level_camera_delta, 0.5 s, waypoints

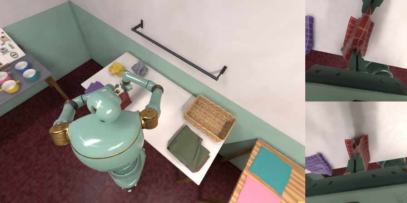R -182 1153 782, -13 99 -11, 77 3 -64, 3. L -259 1156 690, 9 99 14, 77 2 -64, 3. Base. Camera 1288, 5 86 51, 100 -6 0

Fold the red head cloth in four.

R476457505505500507501 L476458505505500507501 B500500500
